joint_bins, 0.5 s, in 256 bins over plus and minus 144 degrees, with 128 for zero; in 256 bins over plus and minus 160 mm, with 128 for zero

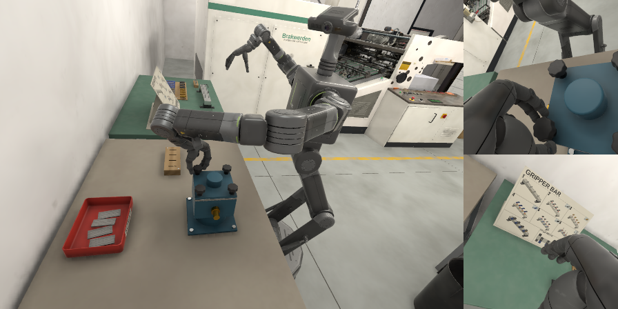R joints 128 91 -90 125 -89 91 -146, 333 -386 365, 0 0 -100, 100 0 0, 96, tips 15 -12 123, 21 106 124, 4 106 125, -13 107 122, -28 104 102. L joints 99 52 -109 68 133 -97 -115, 443 339 179, 0 0 -100, 64 77 0, 33, tips 15 -22 124, 24 -70 125, 6 -70 125, -10 -43 56, -22 -42 51. Torso joints 390. Base. Camera 373 945 641, -5 -84 -54, -99 -2 13

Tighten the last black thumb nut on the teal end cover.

128 128 128 128 128 127 128 255 128 128 128 128 128 128 128 128 128 128 128 128 128 128 128 131 145 128 150 118 161 179 97 128 127 128 128 128 128 128 128 128 128 129 133 129 130 134 132 128 128 128
